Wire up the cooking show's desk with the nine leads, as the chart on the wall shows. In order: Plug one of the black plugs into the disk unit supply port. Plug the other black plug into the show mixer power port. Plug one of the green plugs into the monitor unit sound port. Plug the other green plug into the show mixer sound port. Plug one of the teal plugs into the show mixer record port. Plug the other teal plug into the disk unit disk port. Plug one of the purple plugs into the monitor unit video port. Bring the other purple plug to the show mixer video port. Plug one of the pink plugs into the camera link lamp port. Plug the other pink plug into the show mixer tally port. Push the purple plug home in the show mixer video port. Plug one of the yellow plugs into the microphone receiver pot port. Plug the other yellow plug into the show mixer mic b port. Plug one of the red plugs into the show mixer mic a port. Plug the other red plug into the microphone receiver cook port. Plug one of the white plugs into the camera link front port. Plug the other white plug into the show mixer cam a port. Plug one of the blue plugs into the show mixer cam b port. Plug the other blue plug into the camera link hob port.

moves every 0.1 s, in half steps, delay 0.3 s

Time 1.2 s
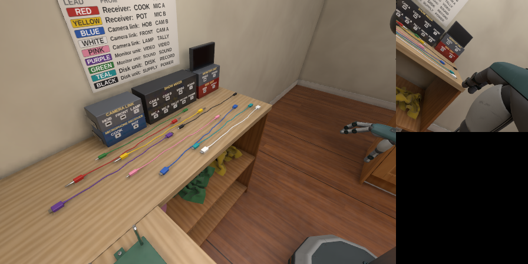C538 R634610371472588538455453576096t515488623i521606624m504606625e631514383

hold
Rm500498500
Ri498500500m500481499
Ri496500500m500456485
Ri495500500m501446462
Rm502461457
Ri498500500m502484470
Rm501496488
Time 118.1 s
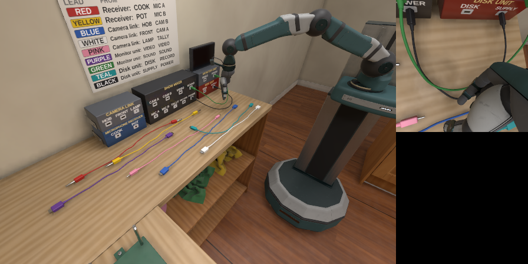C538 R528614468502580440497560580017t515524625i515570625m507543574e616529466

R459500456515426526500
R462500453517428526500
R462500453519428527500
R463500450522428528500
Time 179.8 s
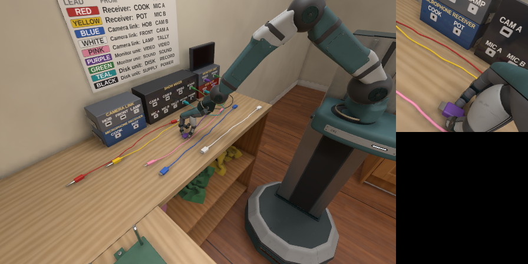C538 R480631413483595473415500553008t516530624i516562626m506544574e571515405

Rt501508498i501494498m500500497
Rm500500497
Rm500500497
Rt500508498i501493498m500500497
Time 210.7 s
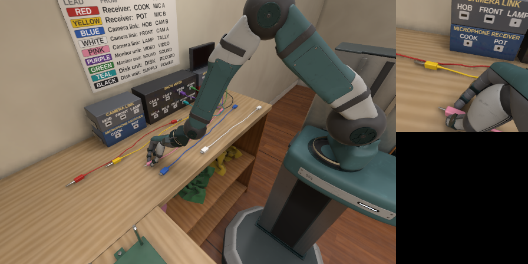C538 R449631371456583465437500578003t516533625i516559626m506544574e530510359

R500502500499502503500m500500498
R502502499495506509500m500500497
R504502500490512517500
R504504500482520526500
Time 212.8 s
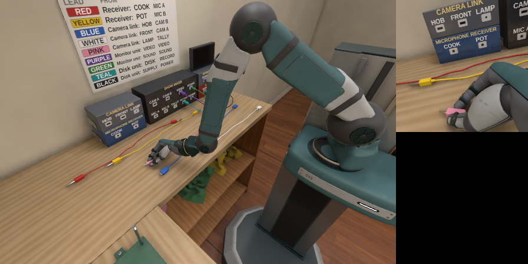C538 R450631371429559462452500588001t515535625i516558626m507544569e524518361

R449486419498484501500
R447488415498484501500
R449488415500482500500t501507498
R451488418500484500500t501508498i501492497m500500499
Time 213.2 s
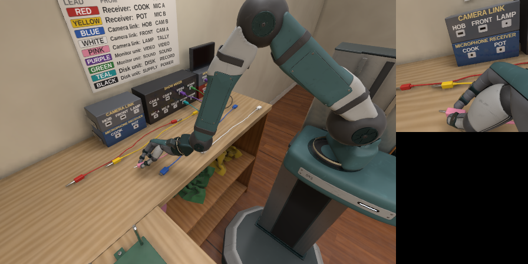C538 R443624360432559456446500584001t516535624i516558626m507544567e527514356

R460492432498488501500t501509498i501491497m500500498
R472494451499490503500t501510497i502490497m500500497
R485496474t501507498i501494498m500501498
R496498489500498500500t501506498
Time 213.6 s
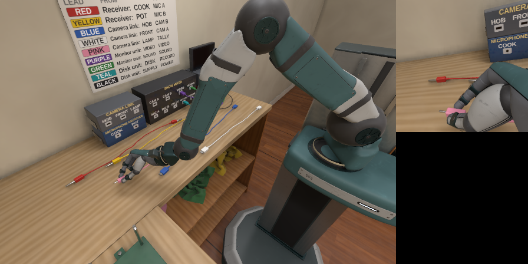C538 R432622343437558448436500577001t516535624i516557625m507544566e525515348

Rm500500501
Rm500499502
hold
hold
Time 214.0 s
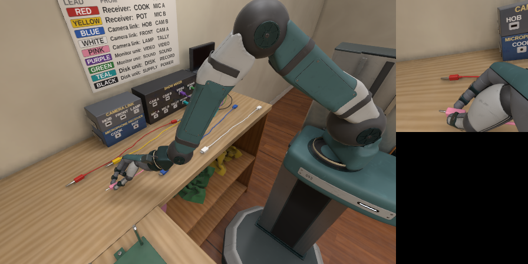C538 R430621338439558446434500575001t516535624i516557625m507545564e524516345

R501498513495504498500
R503494529488512496500
R508490546479520495500
R510490558474526493500
R511490567471528492500
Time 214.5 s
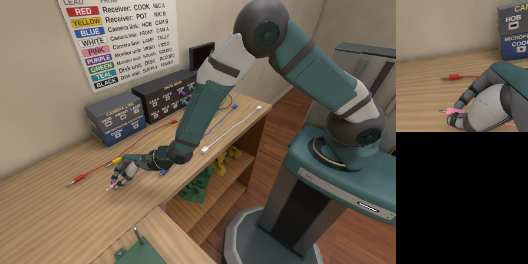C538 R430621338438558446435501576001t516535624i516557625m507544566e524516345

R511488567469530493500
R511488567469530493500
R511488567472530494500
R511488567472530494500
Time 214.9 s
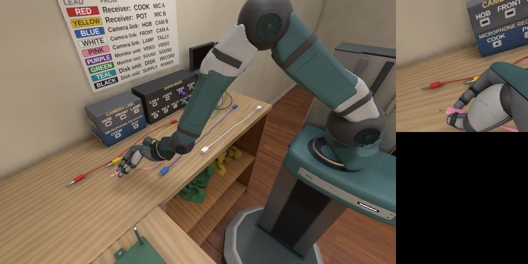C538 R431619350432551447449519584001t516535624i516557625m507544566e526513349

R511490567472530494500
R511488567473532496500t501508498i501493498
R511486567473532496500t501509498i501491497m500501499
R510488565473532496500t502510497i502490497m500501498
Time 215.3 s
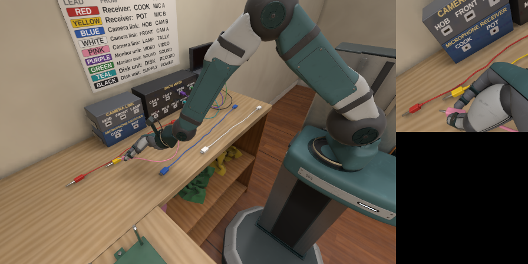C538 R433616364423543453470540586001t516535624i516557625m507544566e530510354

R510488565473532498500t502511497i502489496
R510488565473532498500t501512496i502488495
R511488567473534498500m500500499
R510486565473534498500i502488496
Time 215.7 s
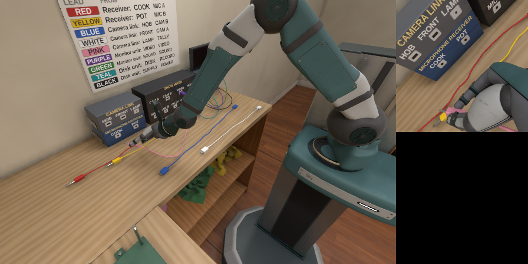C538 R435613378414536464491559580001t516535625i516557625m507545565e533507359

R510486565475534497500
R510486565476534499500
R510486563476534499500
R507488566476534499500
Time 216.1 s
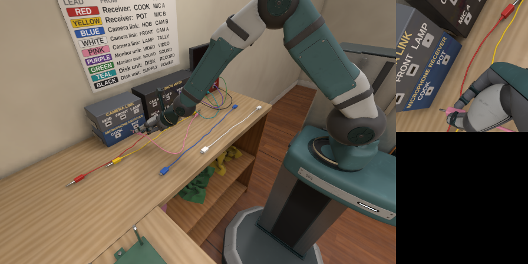C538 R437610392407532479510574566001t516535624i516557625m507545563e536506363

R503488568476534499500
R492490561483526500500
R477494550491516499500
R478498530t501511497
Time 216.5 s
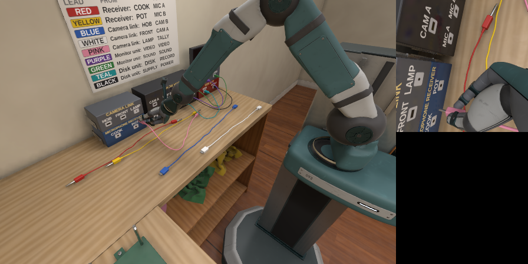C538 R439607406405530497526585547001t516536624i516557625m507545563e538505366

R490500513500502500500
Rt501509498i501491497
Rt500506498i500494498
Rm500500501
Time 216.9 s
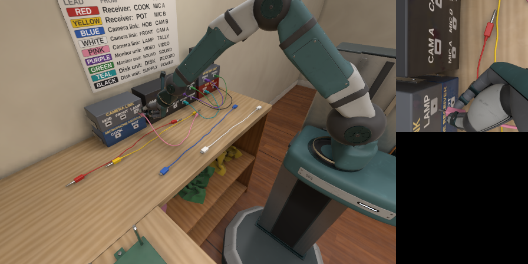C538 R435606417405531507532588535001t516535624i516557625m507545563e536508370

Rt501506498i501494498m500499502
R500502504500496496500
R497504510503492490500m500500502
R495504509503494490500
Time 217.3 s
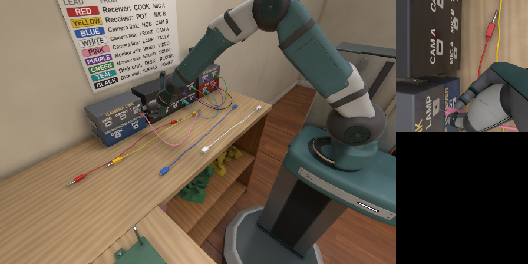C538 R435606417405531508531588535001t516535625i516557625m507545563e536508370

R496502506
hold
R497500503
R495500504
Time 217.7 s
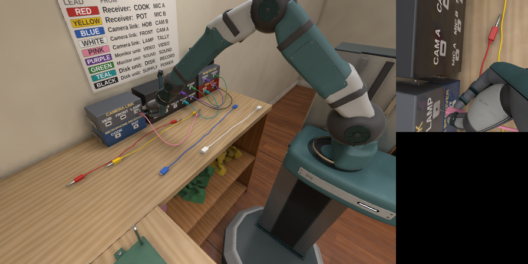C538 R435607418407535505534586538001t517535625i516557625m507544566e535509371

R495500504499504503500
R496502501494512511500
R497504499489522521500
R497506497484530530500
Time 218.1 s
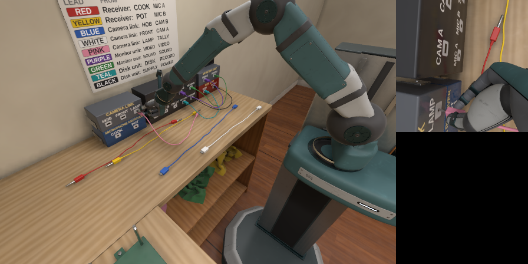C538 R434607419407536505535586538001t517535625i516557625m507545566e535510371

R497506497483532533500
R499506496482528531500
R499506496481524529500
R497504499488516520500
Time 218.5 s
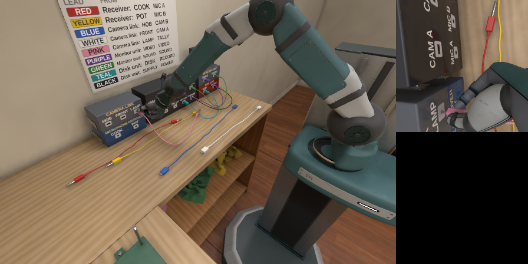C538 R433607419404523517527593526001t516535625i516557625m507545566e534511371

R498500501495506509500
Ri501493498
Rt501508498i501492498
Rt501510498i502490497m500500499
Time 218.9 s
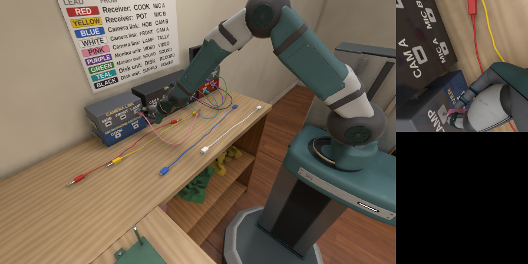C538 R433608419405507532511599511001t516535625i516557625m507545566e533512370

R496500501t502516495i503484494
R493498505t503524490i505476489
R490496508500500500500t503527488i505473486m500500499
R491492510m500500498
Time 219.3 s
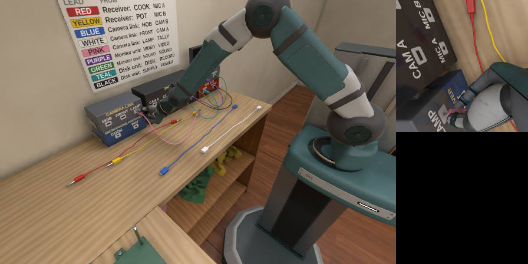C538 R433608419406506532510599511001t516535625i516557626m507545566e533512370

R489492511i505473487
R492492512
R490496513t503525489i505473487
R485498512501500502500
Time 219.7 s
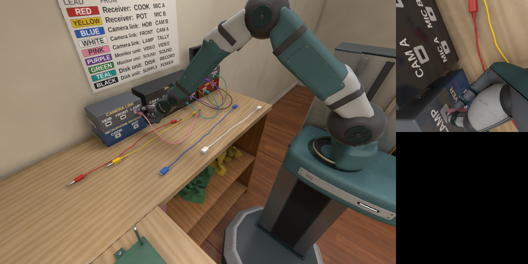C538 R432608420406507532511599510000t516537624i516557625m507545564e532512371

R482498514
R479498513
R480496510
R485492506t505526488i505474487
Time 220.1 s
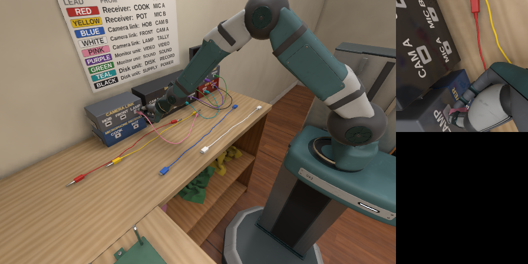C538 R431607421406507533511599510000t514537624i516557626m507545563e532513371

R486492508
R488492509
R493498505t505524489
R499504498
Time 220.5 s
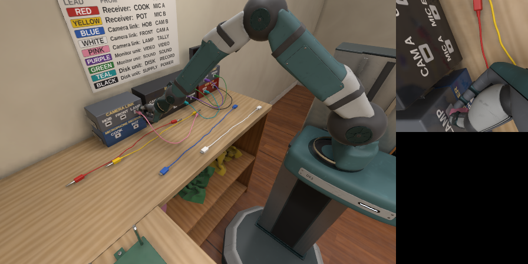C538 R430607422406507533511599510000t514537624i516558625m507545563e532514371

R501506497
hold
Rt504524491i505476490
Rt504526489i505474488
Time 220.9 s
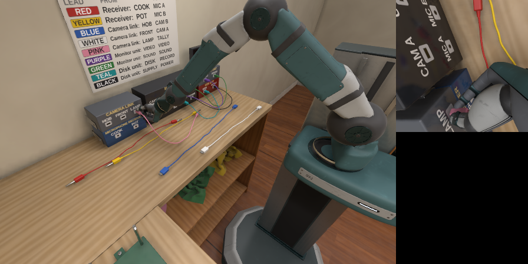C538 R430607422406506533510599511000t514537624i516558625m507545563e532513371

Rt503523491i504478490
Rt501510497i501491497
Rt500500499i499501500
Rt500498500i499503500
Rt500496500i499505500
